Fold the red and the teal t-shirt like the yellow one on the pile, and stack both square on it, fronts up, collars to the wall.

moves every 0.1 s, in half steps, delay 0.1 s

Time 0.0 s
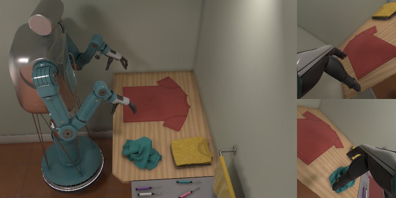C545 R470807536500600500599500514096t515488623i521606624m504606625e401806502 L454801623500600500401500486096t515512623i521394624m504394625e390807646

hold
B503497500
B512490500
B524481500
B535472500
B542466500
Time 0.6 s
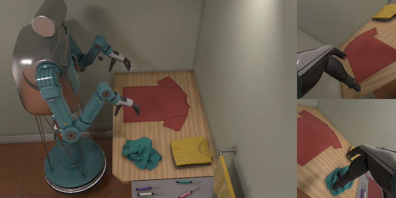C545 R480807530500600500599500514096t515488623i521606624m504606625e411806496 L464801617500600500401500486096t515512623i521394624m504394625e400807640

B544464500
B543466500
B538470500
B529476500
B518485500
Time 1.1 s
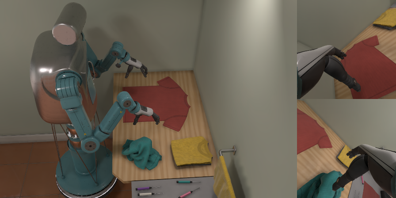C545 R505807515500600500599500514096t515488623i521606624m504606625e435806482 L489801603500600500401500486096t515512623i521394624m504394625e424807626

hold
hold
hold
hold
hold
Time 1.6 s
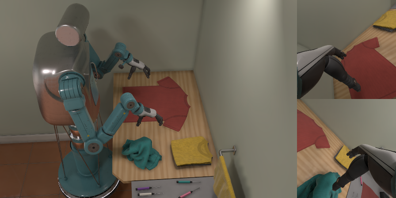C545 R506807515500600500599500514096t515488623i521606624m504606625e436806481 L490801602500600500401500486096t515512623i521394624m504394625e426807625

hold
hold
R490502517500492500500t500501500 L507502508t500499500i500501500
R482502536500484500500t500507502i500496501m500498500 L515504518500498500500t500494502i500504501m500502500e507496525
R477502549500480500500t500502501i500498501 L520504525t500498501i500501501e514492540
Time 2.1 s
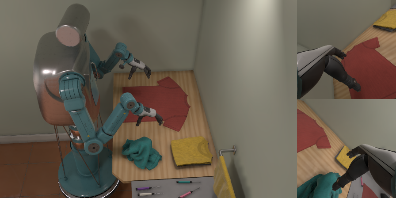C545 R504807518500600500598500520096t515490624i521605625m504606625e436806482 L491801604500600500401500485096t515510624i521396625m504394625e427806626

R475502552500478500500t500509502i500496501m500497500 L522504526t500498501i500502501m500504500e514488547
R473504556500478500500t500517502i500492502m500495500 L524504527500498500500e514486547
R471506559500476500500t500504500i500495500 L525504528t500497500i500503500e513486546
R470504564500474500500m500495500 L526506531500498500500t500496501i500501500m500501500e508490534
R470504568502472501500t500497499i500498500 L527506534500498500500t500486503i500507502m500505501e505492524
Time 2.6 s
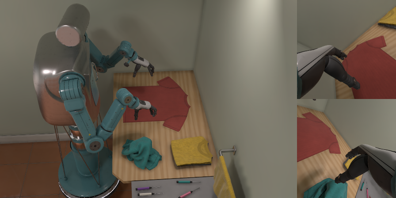C545 R497808533500600499592500540084t515500625i521597626m504600625e436807486 L498802611500600500401500484093t515506624i521399625m504398625e430803638

R468504572502470501500t500515501i500489501m500492500 L528506535500496500500t500498500i500503500m500504500
R469504574500470500500t500503500i500496500m500496500 L528506535t500492501i500507501m500503500
R469504579500468500500t500500499m500495500e516500525 L530506536t500506498i500497499
R469504582502468501500t500495499i500503499e529494514 L531506538501498498500t500501499i500498498m500505500
R468506583502466501500t501511500i500493500m500494500e533492514 L533508539500496500500t500501499i500499498
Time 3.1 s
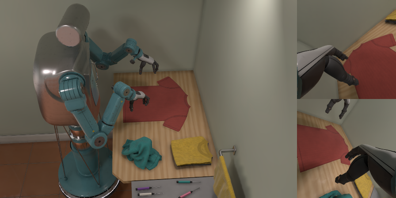C545 R489809553500600500577500563075t515502625i521592626m504593625e440807492 L505804620500600500402500482084t515502625i521404627m504403625e431801642

R470504584502466501500t500501500i500496500m500496500e542486515 L533508539500496500500i500504498
R473504588502466501500t500501499i500496500m500495500e552480518 L533506539t500497500i500500499m500504500
R473504591500466500500t500499499i500497500m500495500e564472516 L534506540499496497500t500497500i500503500m500505500
R475504592500468500500m500495500e571466520 L534508540i500504500
R475504592502472501500t500504500i500497500m500495500e571462529 L534508540500496500500t500497500i500504500m500505500
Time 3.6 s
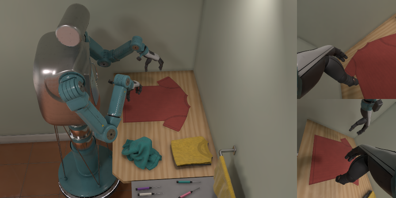C545 R481810576501600499555501584063t516507624i521585626m504586625e454801497 L514806631500600500402500479073t516498625i521409626m504410625e434799646

R478504591502474501500t500505500i500497500m500496500e549470547 L533508539i500503500
R478504591502476501500i500496500m500496500e526482563 L533506539500498500500t500497500i500504500m500505500
R480504592502476501500t500504500i500496500m500497500 L530506540501498498500
R480504592502478501500t500507500i500496500m500497500 L531506538501496498500t500495500i500504500m500504500
R479502589502478501500t501518498i500489499m500493499e511478566 L532506537t500497500i500504500
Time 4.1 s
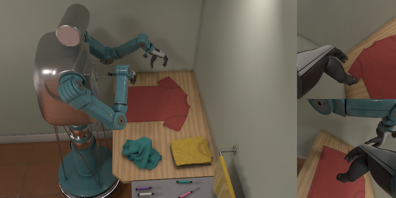C545 R475812600500600499535501594052t516513624i521580626m504580625e462795513 L523808641500600500403500476064t516494625i521414626m504416626e437795649

R481502586503478499500t500503500i500496500m500497500e525464558 L530506536500498500500t500495500i500504500m500504500
R483502582503480499500t500504499i500495499m500497499e535452552 L528506535500498500500t500498500i500504500
R484504581500482500500t499495500i500501500m500499500e536446553 L528506532t500497500i500505500m500504500
R486502577500482500500t499498500e531442555 L528506532501498498500t500497500
R488502574502482501500t499499501i500500501m500499501e525440553 L526506531501496498500i500504500m500503500
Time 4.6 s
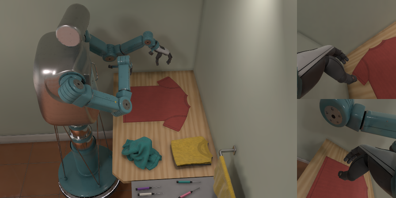C545 R471813622500600499517501598041t515519624i521574625m504575625e470783529 L530809650500600500403500474053t516490625i521421626m504421626e441792651

R488502569502484501500t500503500i500498500e519440552 L523504529t500497500
R488502565502486501500t500501500i500498500m500499500e511444553 L520504525500498500500t500496500i500503500m500503500
R490500561502486501500t500505499i500496499m500498499e503450550 L521504524
R493500553503488499500t500500501i501500500m500498500e496458546 L518504522500498500500t500496500e508484514
R496500532t500499500i500501500m500499500e495474529 L511502513i500502500m500501500
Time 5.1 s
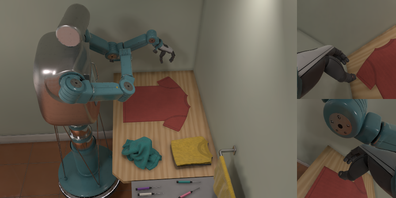C545 R468813638500600500504500600035t515522624i521572625m504574625e472769542 L536811657500600500404500472045t516485625i521424626m504425626e445788652

Lt500491499i500506499m500503499
R500500500t500499500 Lt500498500i500501500m500501500
Li500498500m500499500
hold
R500504500 L500504500
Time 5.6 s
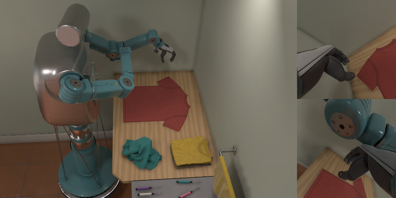C545 R468813640500600500504500600038t515520624i521573625m504573625e471768543 L536811657500600500404500472041t516481625i521425625m504425625e445787653

R500514500499498502500e495526501 L500514500e501516503
R503530499e491552504 L500530500e502532504
R502544501e492566502 L500546500e501546505
R502552501e492568502 L502554501e499546511
R500552500e495564501 L500554500e500546512
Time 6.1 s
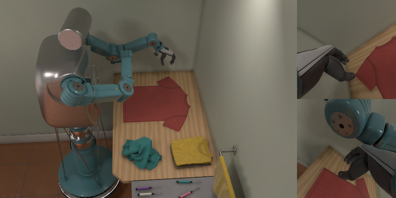C545 R468822640499600500503500600038t515520624i521573625m504573625e469780544 L536820657500600500404500472042t515482625i521425625m504424625e445795654

R498546499e499558502 L500546500e502546508
R499540502e501556503 L500542500e504546505
R500544500e499558502 L500544500499500502500e502548504
R500544500e501556503 L500544500e503548502
R500542500e502554501 L500540500e502548504
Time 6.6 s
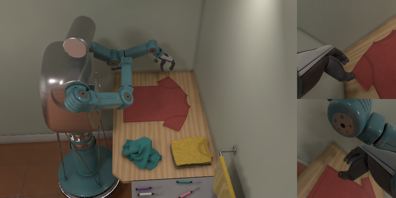C545 R468834640500600500503500600038t515520624i521573625m504573625e469795544 L536832657499600500404499472042t515482625i521425625m504424625e445808656

R500540500e501554503 L500540500e502548504
R500540500e501554503 L500540500e501548505
R500538500e501554503 L500538500e503548506
R500536500e501554503 L500534500e503548506
R500526500e501552505 L500524500501500498500e506544506
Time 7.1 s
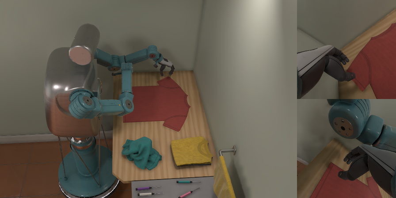C545 R468844640499600500503500600038t515520624i521573625m504573625e469810545 L536842657499600500404499472042t515482625i521425625m504424625e446820657

R500512500e497534505 Le504526505
L500500500
hold
hold
hold
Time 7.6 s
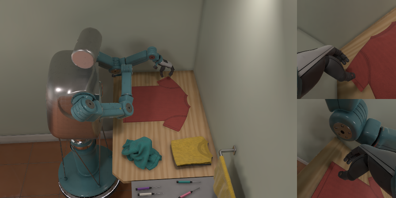C545 R468845640500600500503500600038t515520624i521573625m504573625e469814546 L536843657500600500404500472042t515482625i521425625m504424625e447824658

R500502500
R497504501 L500504504
R495510504 L501508514
R492514509e503494502 L503516523
R490518510501500498500e510488503 L504522525
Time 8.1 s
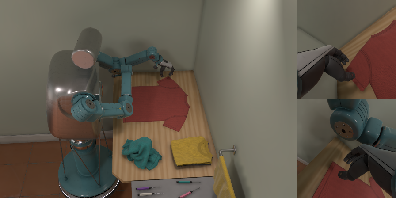C545 R467847641500600500503500600038t515520624i521573625m504573625e469814546 L537844660500600500404500472042t515482625i521425625m504424625e446823658

R491520508501502498500e512486502 L504526525
R494524506e509492501 L501528522
R495526504e504496500 L501530514
R499526502e504498498 L501532510
R500524500e504498498 L501530503
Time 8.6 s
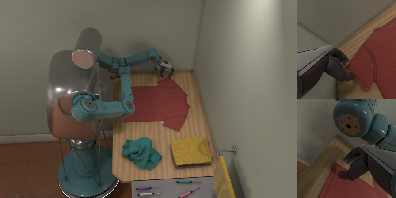C545 R465853642500600500504500600038t515520624i521573625m504573625e471811546 L537852665500600500404500472042t515482625i521425625m504424625e444824659

R500522500e505498499 L500530500
R500518500e505498499 L500524500
Re503498499 L500514500
hold
hold
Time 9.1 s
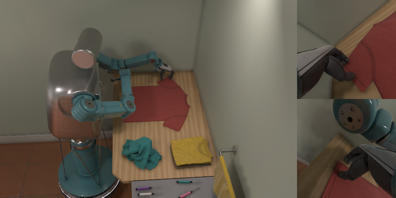C545 R465857642500600500504500600038t515520624i521573625m504573625e472811546 L537857665500600500404500472042t515482625i521425625m504424625e443825658

hold
R500502500
R500504500 L500502500
R500506500 L500506500
R500508500 L500508500
R500508500 L500506500
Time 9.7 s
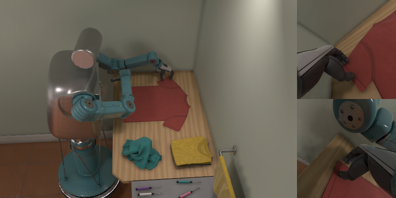C545 R465858642500600500504500600038t515520624i521573625m504573625e471811546 L537858665500600500404500472042t515482625i521425625m504424625e443826658

R500508500 L500506500
R500508500 L500506500
R500506500 L500508500
R500508500 L500508500
L500508500t500500499i501500500
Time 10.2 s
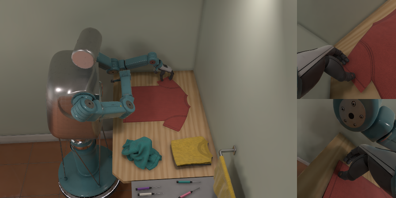C545 R465859642500600500504500600038t515520624i521573625m504573625e471812546 L537859665500600500404500472042t515482625i521425625m504425625e443826658

hold
Lm499500500
Rt501501500 Lt499500500
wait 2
R501506498
R500506496t501509498i500494499m500497499 Lt501490499i500506499m500503499
Rt501504500i500496500m500497500 L497508501t502477495i499514497m501507498
R501506494t501507499i500496499 Lt503466489i499522494m501512497
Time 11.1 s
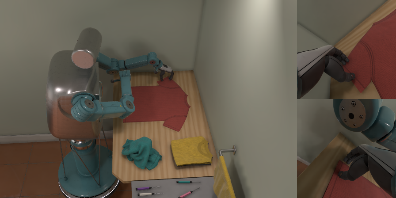C545 R465859642500600500504500600034t515523624i521571625m504572625e471812546 L537859665501600500404501472036t515478624i521427625m504426625e443826658

Rt500498501i500501501m500500501 L499508502t503469489i499521494m501512497
R501506494t500502501i500498501m500496501 Lt502481493i500515496m500510498
Rt501507499i500495499m500497499 L500504500t501488495i500512496m500507499
R501508494t502522494i499484495m500491497 L500506500t501489496i500512497m500505500
R501508494t504534486i499476491m500487495 Lt501490496m500504500
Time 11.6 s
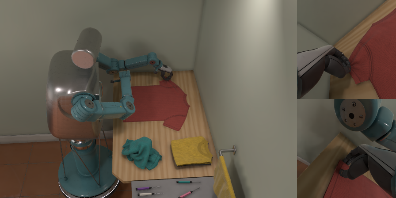C545 R465859641500600500504500600023t515529623i521566625m504568625e472812545 L537859665500600500404500472000t517455619i521442622m505441622e443826658

R501506494t504528488i499481493 L500508500t500492498i499511498
R500504496i500487495m500492498 Lt500491497i499511497m500503500
R500504496t503518492i500485495m500495499 Lt500492498i500509497
R500506496i500484494m500495499 Lt501487495i500513495m500504500
R500506496t503519491i499482494m500495499 L498508499i500512495
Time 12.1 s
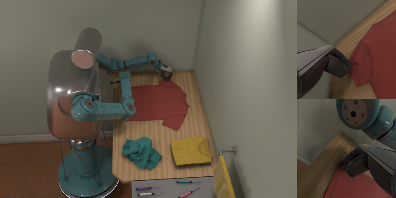C545 R465859639500600501504499600000t516544620i521558623m504556622e472813543 L537859665501600500404501472000t517457620i521443624m505444622e443826658

R501508494t503520490i499481492m500494498 L498508499t502480491i499517493m500506498
R502508492t503521489i499480492m500493498 Lt502477488i499519491m500507497
Rt503522489i498480491 Li499520491m500507497
R500508496i496481492m501493498 Lt503476488i500521491m500506498
Rt503523489m501493497
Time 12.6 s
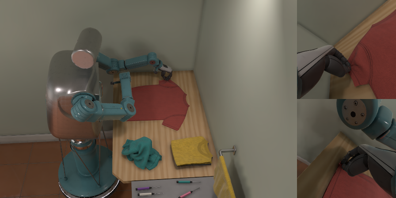C545 R465859638500600501504499600000t516545620i528552623m504555623e472814542 L537859664501600500404501472000t514456621i516443624m504450621e443826658

Ri492486494m501492497 Lt505475487m500503499
Rt504523488i493484492m500491496 Li502523490m500504498
Rt504523488i493483492
Ri492484493m500490496 Lt504478488m501505498
Rt505524487i493483492
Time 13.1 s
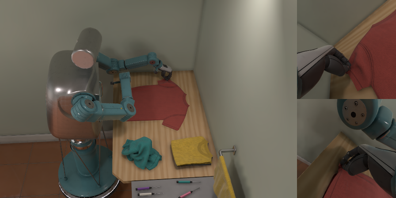C545 R465859638500600501503499600000t514546621i525552624m503555624e473814542 L537859665501600500404501472000t515452620i521447624m504450621e443826658

R504508498i495482491
Rt506525487i496481490m502490495 Lm500505498
hold
Ri497480490m502489495
Lt504478488i497521490
R503508499t506525486 L499508497
R504502498500500500500 L501496491503502502500
